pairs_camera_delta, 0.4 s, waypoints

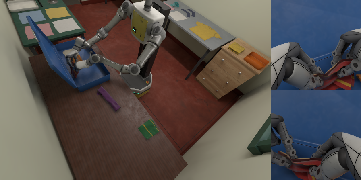R -579 -226 1141, 2 91 41, -74 29 -60, 0, tips 17 43 133, 25 59 135, 6 59 134, -11 47 60. L -532 -192 1109, -60 31 74, 71 -23 67, 0, tips 16 -39 136, 26 -53 135, 7 -54 136, -11 -47 60. Base. Camera 1776, 14 -53 -84

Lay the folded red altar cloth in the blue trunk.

R: position x=+13 y=+3 z=+26 rotation rx=+2.1 ry=+2.5 rz=-1.2 grip=-1 thumb thumb_x=+0 thumb_y=+9 thumb_z=-3 index index_x=-1 index_y=-5 index_z=-2 middle middle_x=+0 middle_y=-3 middle_z=-1 ring ring_x=+0 ring_y=+0 ring_z=+0 | L: position x=+15 y=+3 z=+29 rotation rx=+0.7 ry=+0.7 rz=-0.4 thumb thumb_x=+2 thumb_y=-19 thumb_z=-6 index index_x=-3 index_y=+9 index_z=-3 middle middle_x=-1 middle_y=+8 middle_z=-4 ring ring_x=+0 ring_y=+0 ring_z=+0 | base forward=+0 left=+0 turn_left=+0.0
